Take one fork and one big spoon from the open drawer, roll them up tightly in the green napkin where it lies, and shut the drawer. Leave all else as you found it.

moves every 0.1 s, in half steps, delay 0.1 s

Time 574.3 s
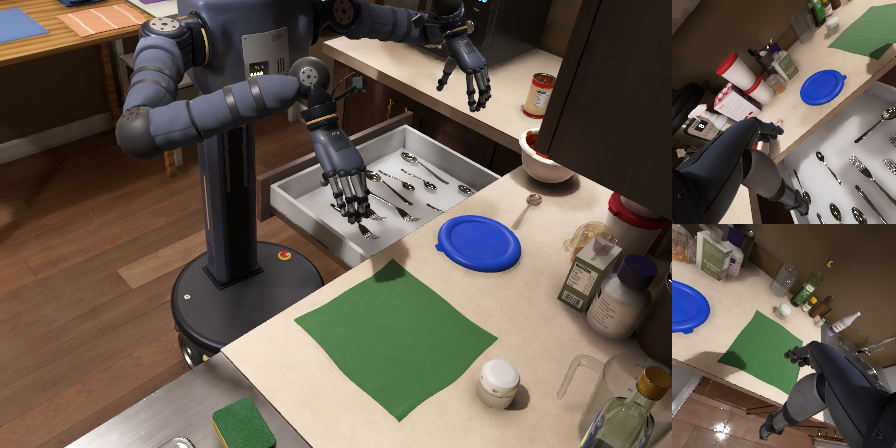C539 R515664471500600500560500420096t515488623i521606624m504606625r487607622l472604602e425642480 L585662577500600500440500580096t515512623i521394624m504394625r487393622l472396602e580656665

hold
R500494500 L500494500
R500482500e500482500 L500482500e500482500
R500466500e500466500 L500466500e500466500
R499452502e500456500 L499452502e501456498
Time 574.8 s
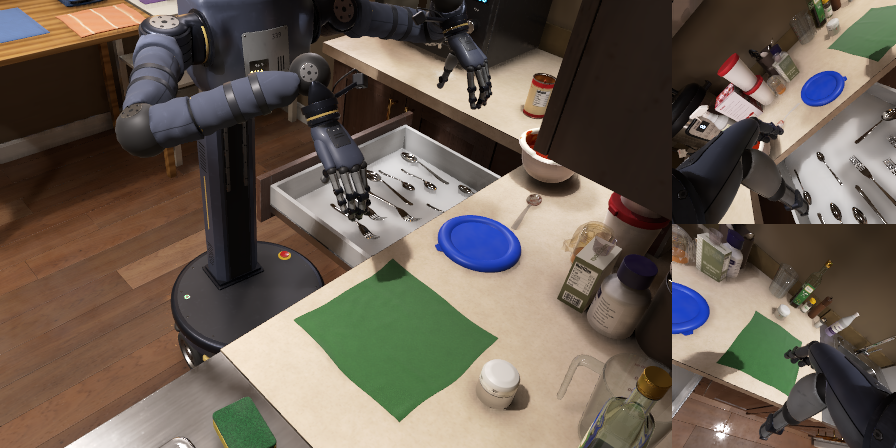C539 R516661471500600500560500420096t515488623i521606624m504606625r487607622l472604602e425641480 L585659577500600500440500580096t515512623i521394624m504394625r487393622l472396602e580654665

R499450502e503454500 L499448502e502454497
R500456500e500456500 L500456500e501456498
R500462500e500462500 L501462498e500460500
R500462500e500462500 L498462499e500462500
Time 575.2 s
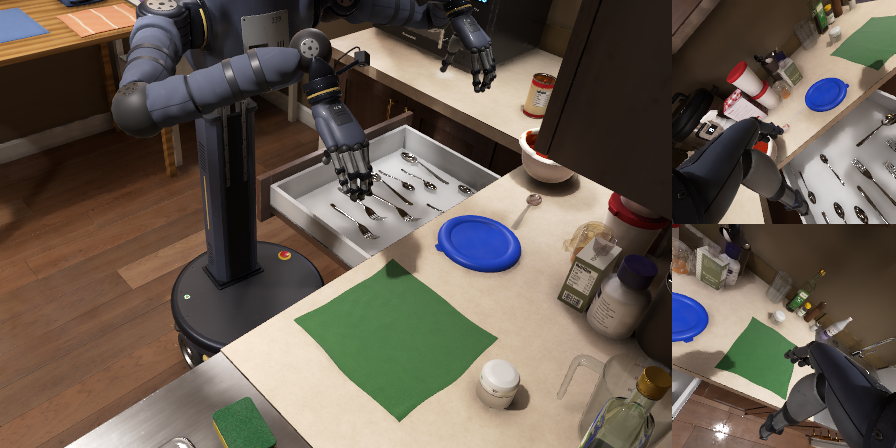C539 R515651472500600500560500420096t515488623i521606624m504606625r487607622l472604602e425631480 L585649577500600500440500580096t515512623i521394624m504394625r487393622l472396602e580644664

R500468500e497464500 L498468499e498466503
R500484500e497478500 L500484500e496478505
hold
hold
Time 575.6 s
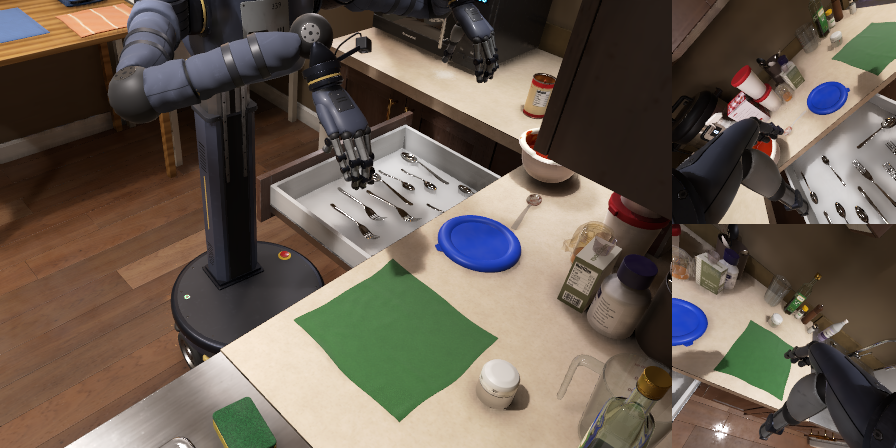C539 R515646472500600500560500420096t515488623i521606624m504606625r487607622l472604602e425624480 L585644577500600500440500580096t515512623i521394624m504394625r487393622l472396602e580637665

hold
hold
hold
B500500497
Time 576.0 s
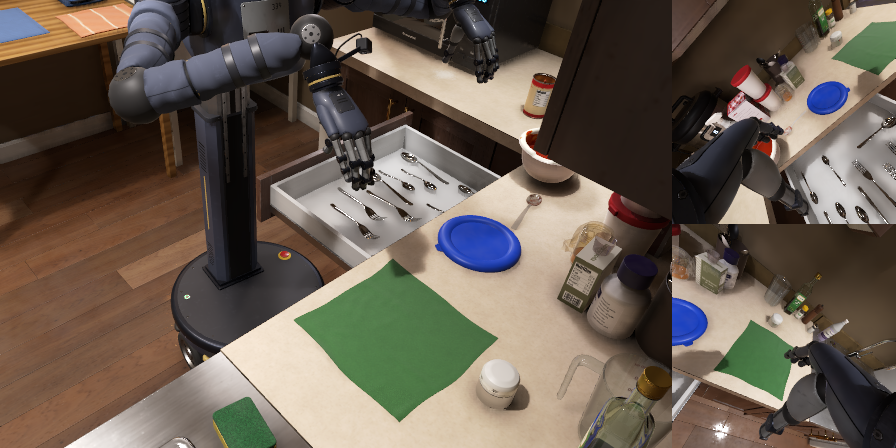C539 R516646471500600500560500420096t515488623i521606624m504606625r487607622l472604602e425624480 L585644577500600500440500580096t515512623i521394624m504394625r487393622l472396602e580637665

B500500491
B500500482
R498500499 L498500499 B500500474
R495500496 L497500498 B500500467
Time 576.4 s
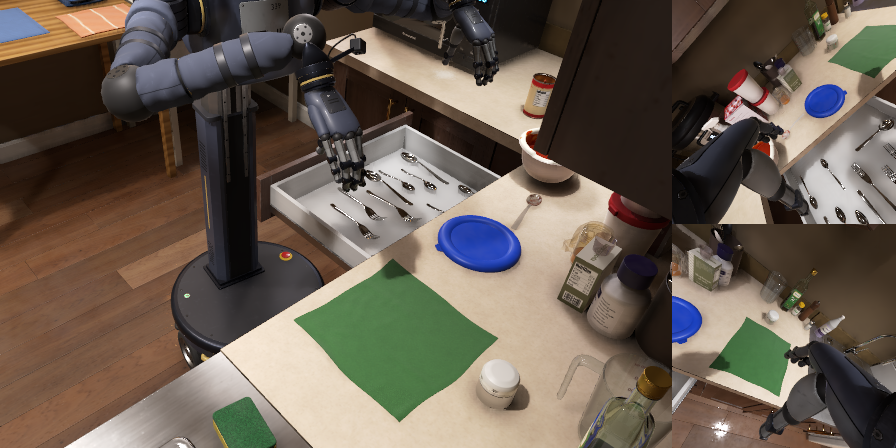C539 R511645469500600500556500417096t515488623i521606624m504606625r487607622l472604602e421624481 L584644572500600500443500582096t515512623i521394624m504394625r487393622l472396602e581637661

B500500461
L498498499 B500500454
R499500502 B500500447
R497500500 L498500499 B500500442
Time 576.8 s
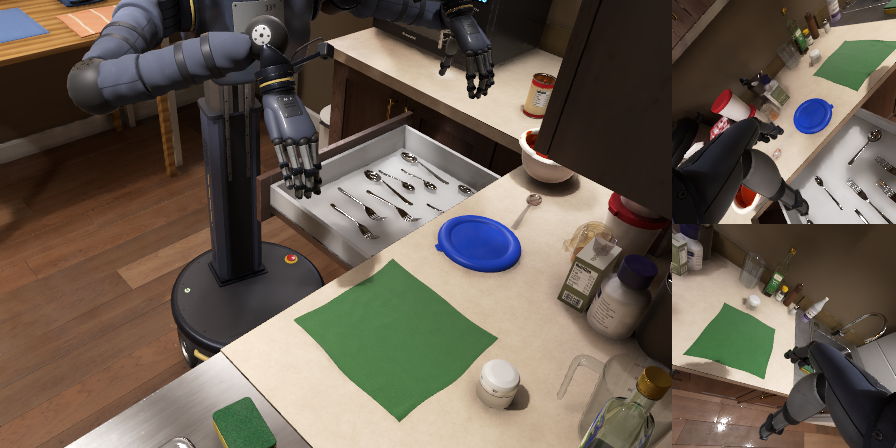C539 R491645463500600500545500411096t515488623i521606624m504606625r487607622l472604602e406624486 L578643555500600500455500589096t515512623i521394624m504394625r487393622l472396602e586637646

B500500437
B500500432
B500500428
B500500425
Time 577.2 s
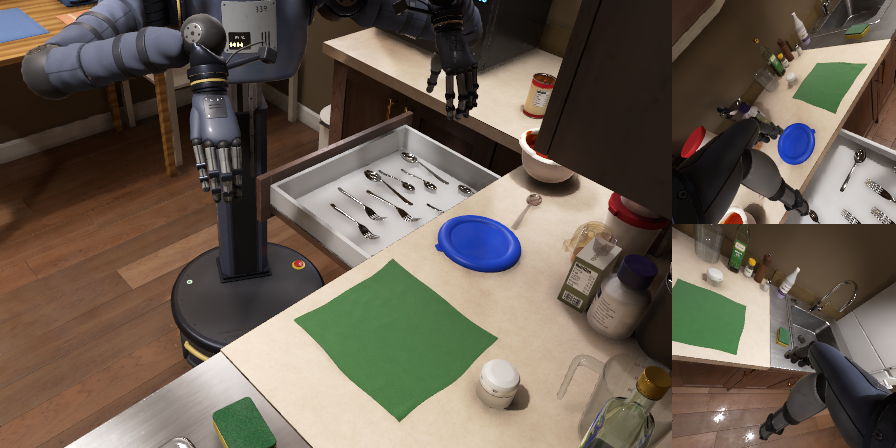C539 R461646458500600500527500404096t515488623i521606624m504606625r487607622l472604602e382624497 L564644531500600500473500596096t515512623i521394624m504394625r487393622l472396602e591637619

B500500422
L498498499 B500500420
B500500418
B500500418
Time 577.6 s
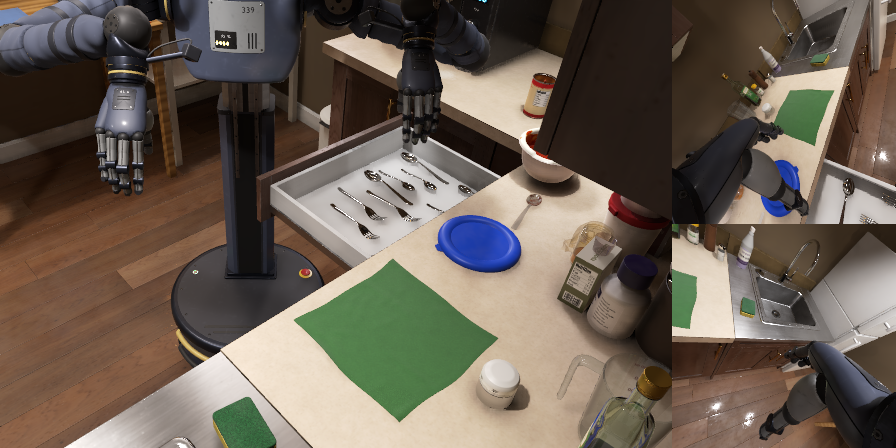C539 R424646460500600500503500400096t515488623i521606624m504606625r487607622l472604602e358624517 L541644506500600500497500600096t515512623i521394624m504394625r487393622l472396602e589637585

L499500502 B500500418
R499498502 B500500419
B500500421
B500500424
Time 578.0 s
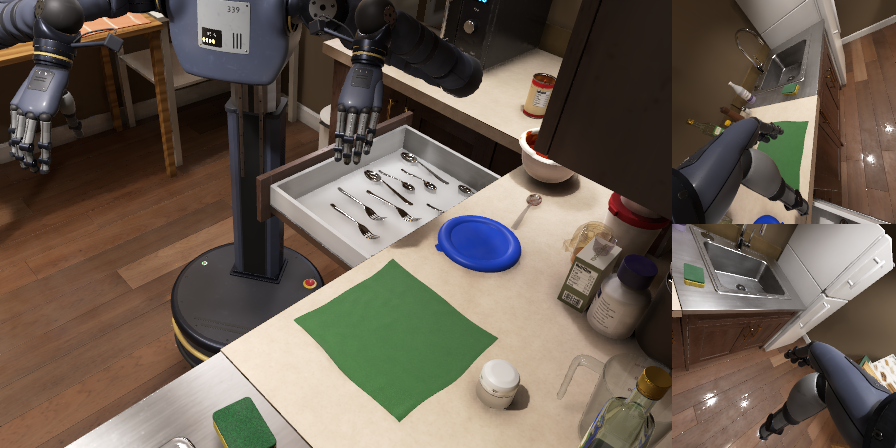C539 R387646472500600500477500403096t515488623i521606624m504606625r487607622l472604602e337624543 L512644487500600500523500597096t515512623i521394624m504394625r487393622l472396602e578637551

B500500427
B500500431
R502500501 L502498501 B500500436
B500500441
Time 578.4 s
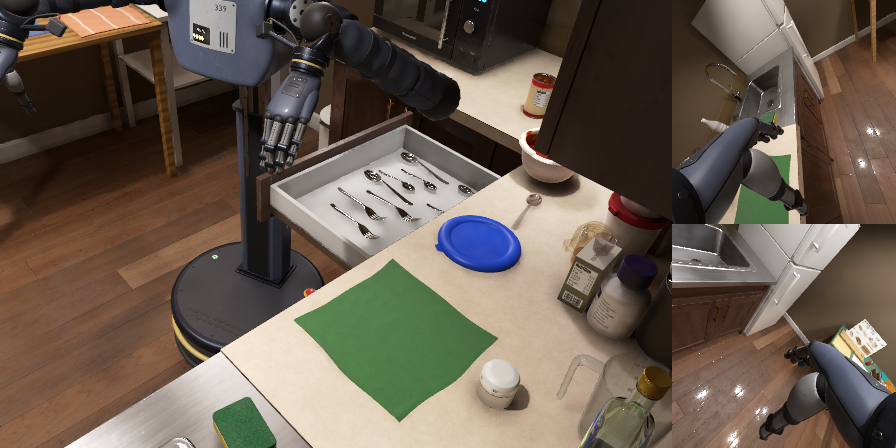C539 R358645489500600500457500410096t515488623i521606624m504606625r487607622l472604602e325624571 L483644476500600500543500590096t515512623i521394624m504394625r487393622l472396602e561637524

B500500446
B500500452
R501500498 B500500459
L503500500 B500500466
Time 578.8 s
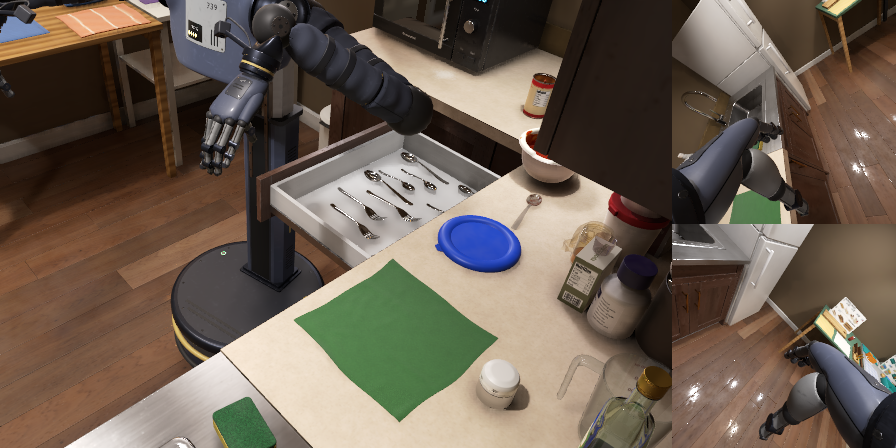C539 R340646506500600500443500418096t515488623i521606624m504606625r487607622l472604602e320624593 L462643473500600500557500582096t515512623i521394624m504394625r487393622l472396602e545637507

B500500473
R503498500 B500500481
B500500489
R504500498 L503500500 B501500496
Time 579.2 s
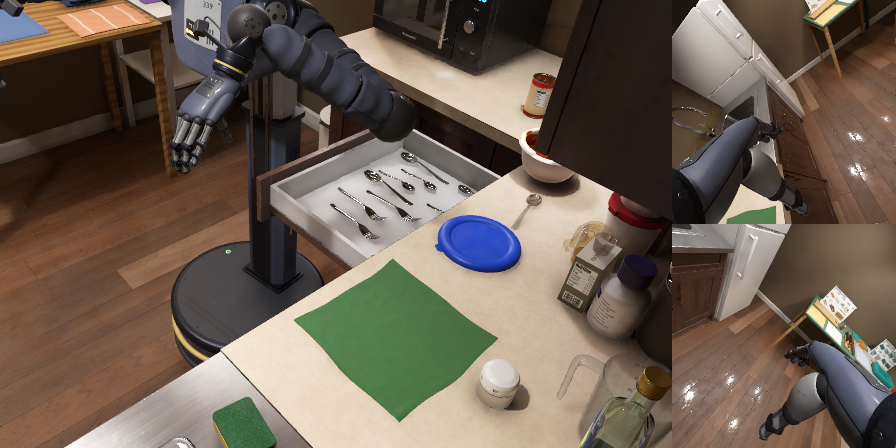C539 R332645514500600500437500423096t515488623i521606624m504606625r487607622l472604602e319624604 L452643472500600500563500577096t515512623i521394624m504394625r487393622l472396602e536637500

B508500499
B520500500
B534500500
L491506491 B545500500
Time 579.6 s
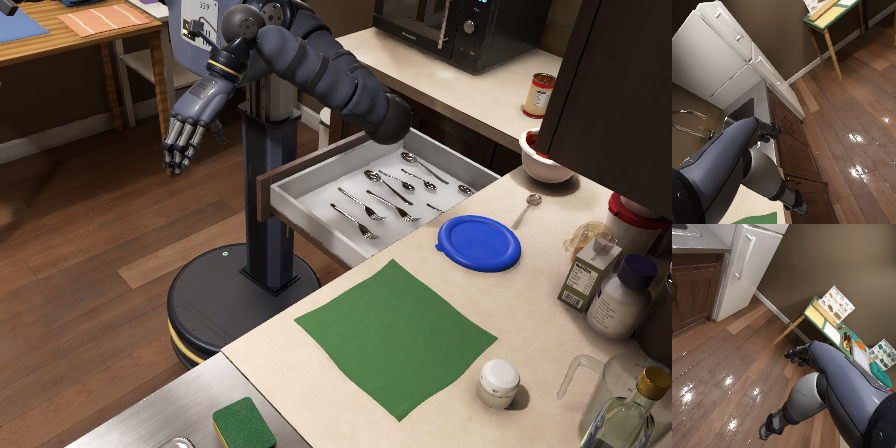C539 R330645511499600499436499423096t515488623i521606624m504606625r487607622l472604602e317624602 L449643469500600500564501577096t515512623i521394624m504394625r487393622l472396602e533637496

B553500500
B559500500
R500498500 B561500500
B559500500
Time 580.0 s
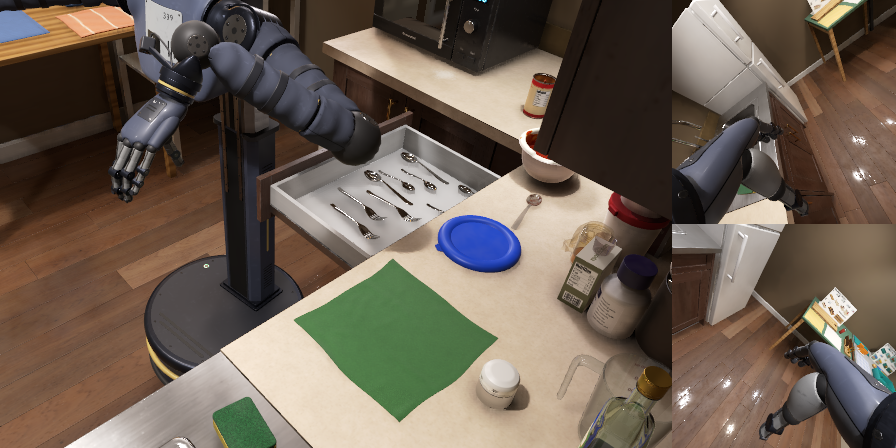C539 R313646491500600500436500423096t515488623i521606624m504606625r487607622l472604602e302624584 L432644449500600500564500577096t515512623i521394624m504394625r487393622l472396602e518637478

B555500500
B548500499
B537500499
B524500500
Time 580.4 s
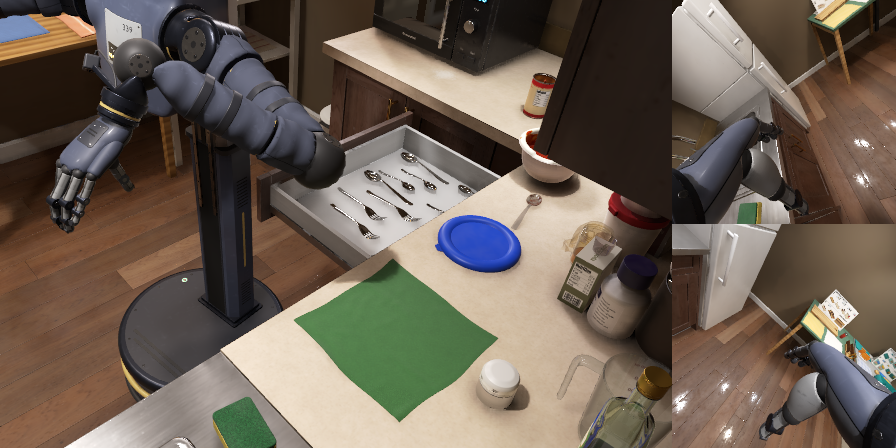C539 R298646473500600500436500423096t515488623i521606624m504606625r487607622l472604602e287624566 L417644431500600500564499577096t515512623i521394624m504394625r487393622l472396602e503637459

B511500500
B503500503
B500500509
B499500517
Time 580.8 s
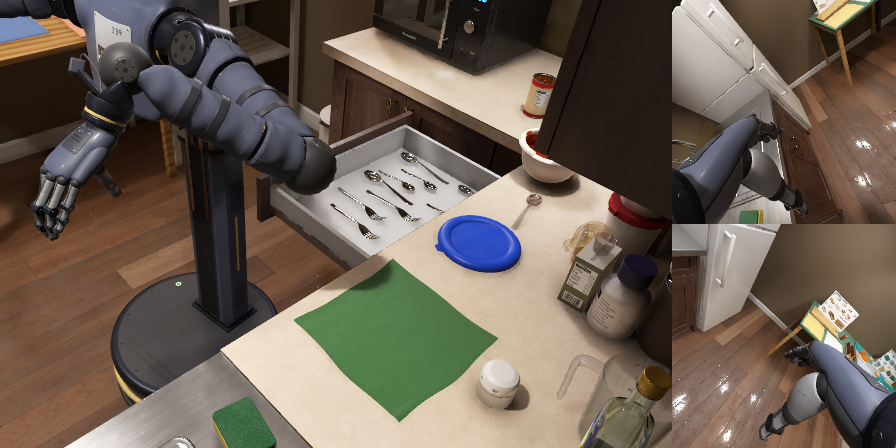C539 R296645470500600500437500423096t515488623i521606624m504606625r487607622l472604602e282624560 L415644428500600500563500577096t515512623i521394624m504394625r487393622l472396602e499637454

B499500524
R501502496 B500500531
L503500500 B500500538
B500500545
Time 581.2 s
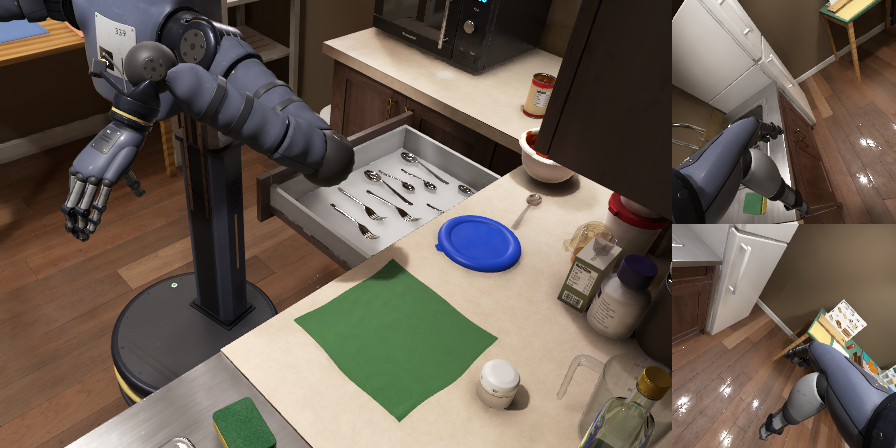C539 R304646460500600500443500418096t515488623i521606624m504606625r487607622l472604602e283624551 L426644428500600500557500582096t515512623i521394624m504394625r487393622l472396602e506637461

L503498502 B500500551
R503500500 B500500556
B500500561
B500500566
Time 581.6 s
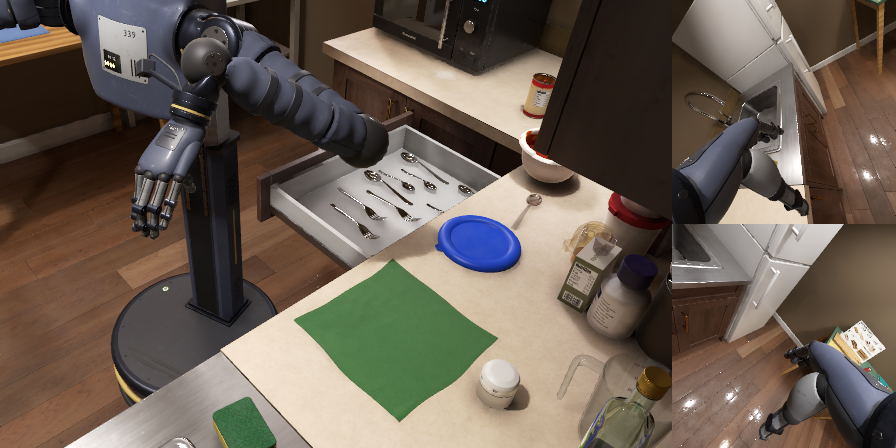C539 R323646444500600500457500410096t515488623i521606624m504606625r487607622l472604602e287624531 L449643432500600500543500590096t515512623i521394624m504394625r487393622l472396602e522637476

L502500501 B500500570
R502498501 B500500574
B500500577
L502500501 B500500579
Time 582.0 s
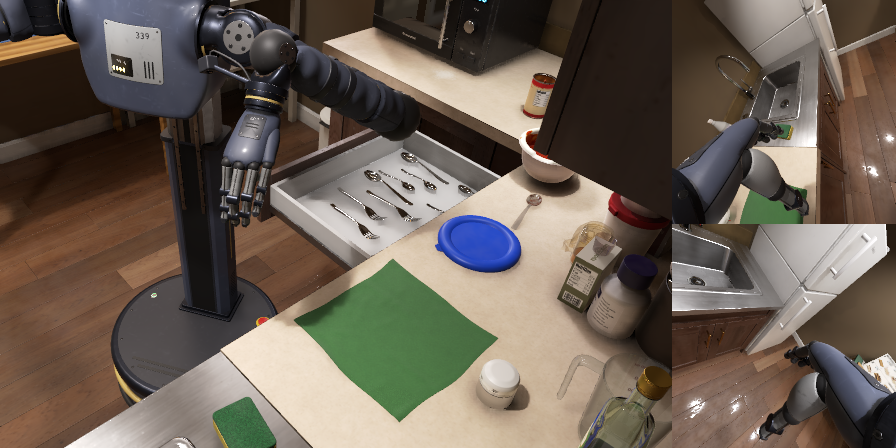C539 R352646426500600500478500402096t515488623i521606624m504606625r487607622l472604602e298624504 L477644443500600500522500598096t515512623i521394624m504394625r487393622l472396602e538637501

B500500580
B500500582
B500500582
B500500582
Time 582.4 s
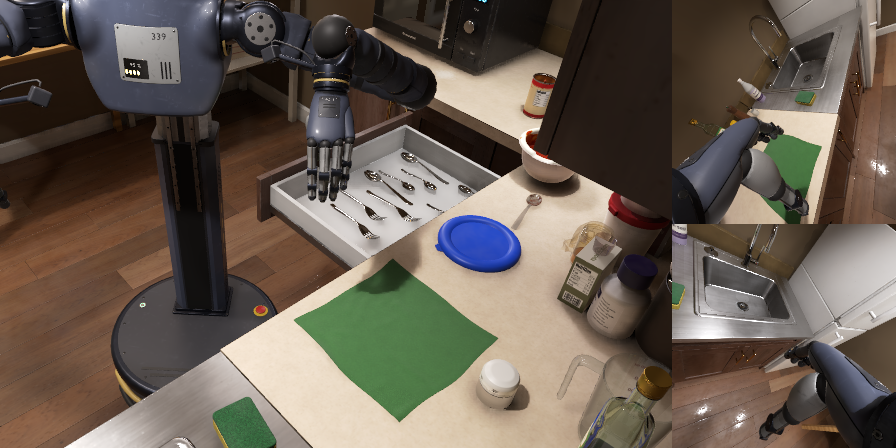C539 R389646415500600500503500400096t515488623i521606624m504606625r487607622l472604602e316624477 L506644462500600500497500600096t515512623i521394624m504394625r487393622l472396602e550637534

B500500581
B500500579
B500500577
B500500574
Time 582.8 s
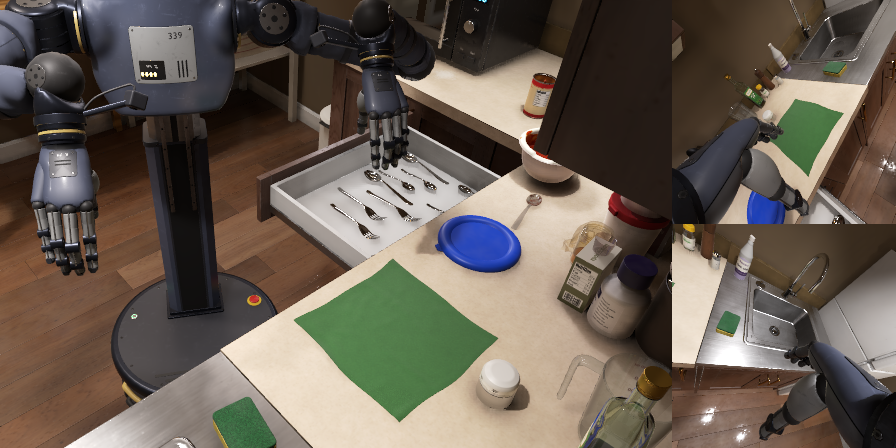C539 R431646414500600500530500405096t515488623i521606624m504606625r487607622l472604602e348624452 L531644491500600500470500595096t515512623i521394624m504394625r487393622l472396602e554637577

B500500570
B500500565
B500500561
B500500556
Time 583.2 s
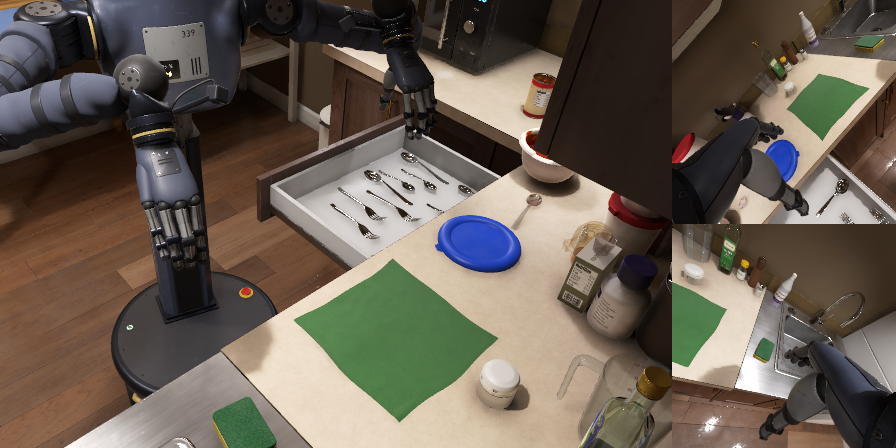C539 R459645419500600500547500412096t515488623i521606624m504606625r487607622l472604602e367624442 L543644514500600500453500588096t515512623i521394624m504394625r487393622l472396602e550637599

L498500499 B500500550
B500500544
R498500499 B500500537
R497500498 B500500530
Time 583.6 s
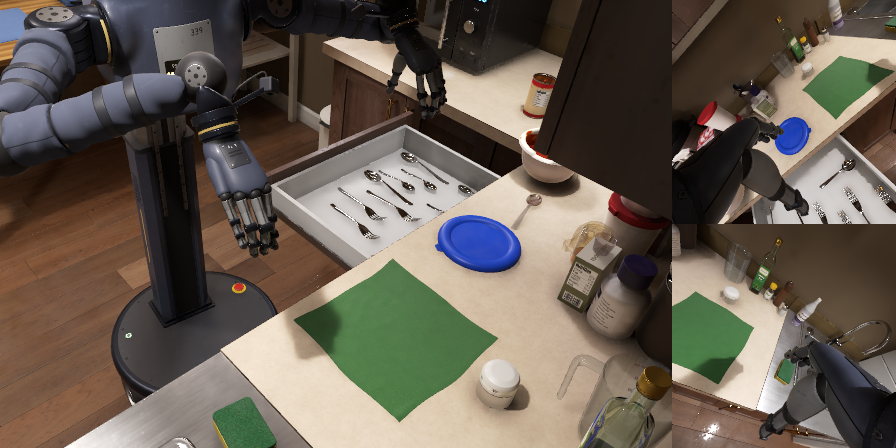C539 R480645428500600500560500420096t515488623i521606624m504606625r487607622l472604602e387624436 L549644533500600500440500580096t515512623i521394624m504394625r487393622l472396602e543637620

L497500498 B500500523
B500500516
R497500498 B500500509
L500498497
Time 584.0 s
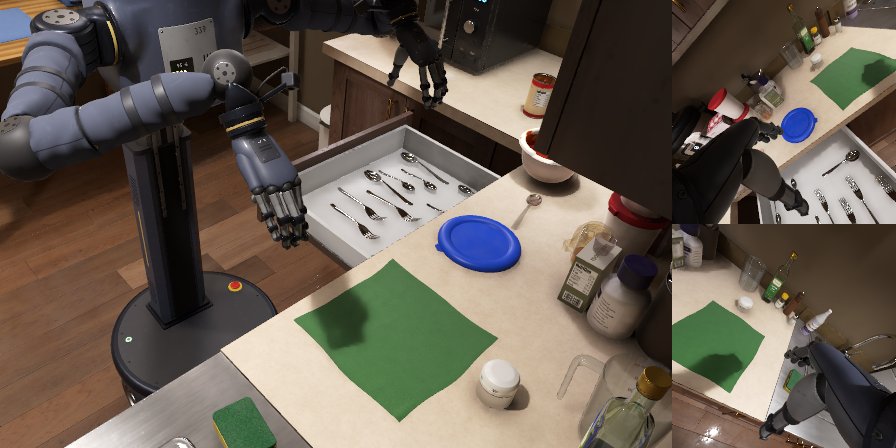C539 R488645432500600500565500424096t515488623i521606624m504606625r487607622l472604602e397624435 L550644542500600500435500576096t515512623i521394624m504394625r487393622l472396602e539637629

hold
hold
hold
hold
hold
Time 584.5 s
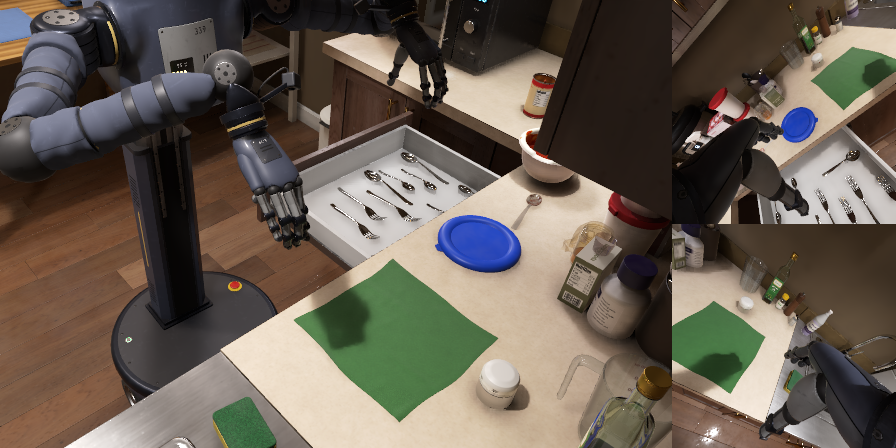C539 R488645432500600500565500424096t515488623i521606624m504606625r487607622l472604602e397624434 L550643542500600500435500576096t515512623i521394624m504394625r487393622l472396602e539637629

hold
R502504504503498500500
R505510511507496497500
R507516517510492497500e491502499
R509520521514490495500e491502499
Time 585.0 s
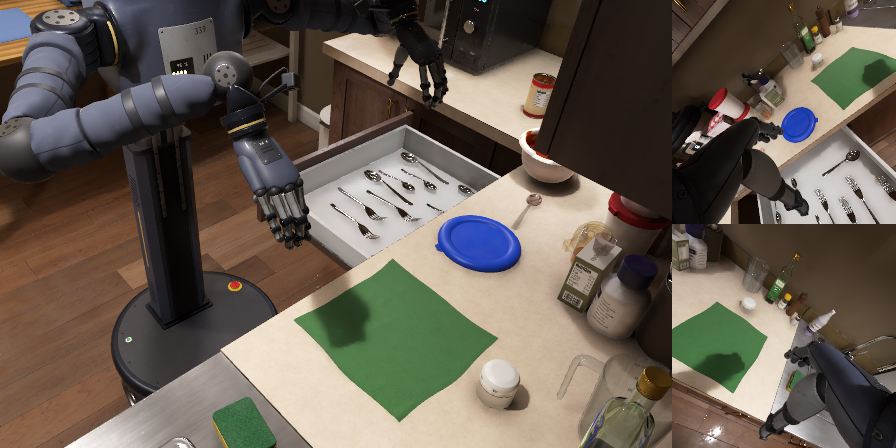C539 R489647433501600502566501425096t515488623i521606624m504606625r487607622l472604602e397624434 L550643542500600500435500576096t515512623i521394624m504394625r487393622l472396602e539637629

R510524527517490493500e488510499
R511528533521488491500e490516500
R512528541527486490500e486514499
R514528549531486488500e486512499
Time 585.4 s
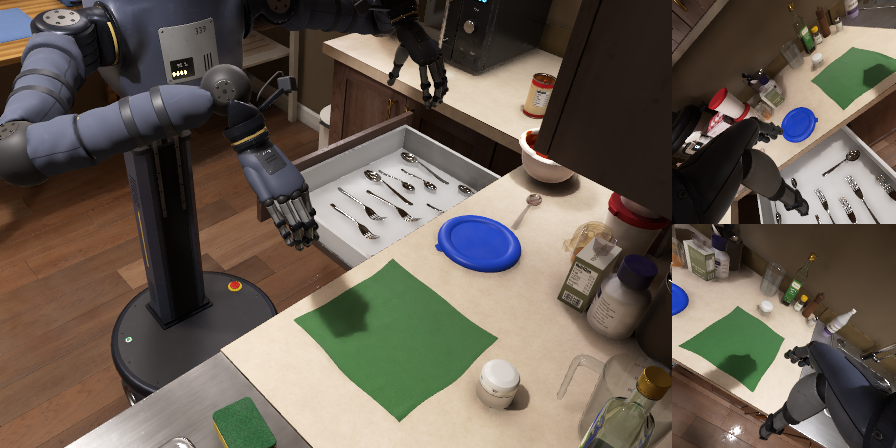C539 R492652439505599515572507431096t515488623i521606624m504606625r487607622l472604602e395626434 L550643542500600500435500576096t515512623i521394624m504394625r487393622l472396602e539637629

R514526552533488485500e483516500
R515522558539490484500e483516500
R516512561544492480500e480516500
R516504563548494478500e477520501
